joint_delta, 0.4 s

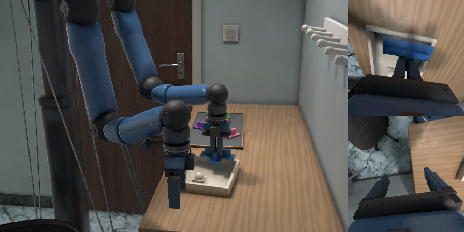R joints 36 8 107 0 -115 -36, 399 -446 135, 0 0 -100, 0 100 0, 94. L joints -31 18 84 0 -102 -67, 477 -23 77, -1 0 -100, 99 -14 -1, 12. Torso joints 745. Base. Camera 560 -1437 682, -16 94 -31, 99 16 -2

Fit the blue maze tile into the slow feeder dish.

L497496496496511497488 B500500500
